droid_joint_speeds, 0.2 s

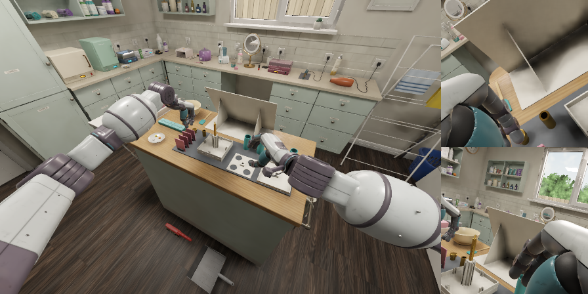R joints 42 59 -49 140 8 -61 84, 570 -124 202, 42 37 -83, 90 -6 43, 50, tips 22 23 153, 30 93 155, 6 94 154. L joints 70 32 -51 73 56 -64 3, 882 182 127, 1 1 -100, -89 45 0, 11, tips 21 -42 153, 30 -74 155, 6 -73 154. Torso joints 553. Base. Head 0 43. Camera 132 0 648, 73 0 -68, 0 -100 0

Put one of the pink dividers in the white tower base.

[0.00, 0.00, 0.00, -0.01, 0.00, 0.01, 0.00, 0.57, 0.000, 0.000, 0.000, 0.000, 0.000, 0.000, 0.000, 0.000, 0.000, 0.00, -0.06, -0.02, -0.13, 0.07, 0.03, -0.15, 0.91, 0.000, 0.000, 0.000, 0.000, 0.000, 0.000, 0.000, 0.000, 0.000, 0.000, 0.000, 0.000, 0.00, 0.00, 0.00]
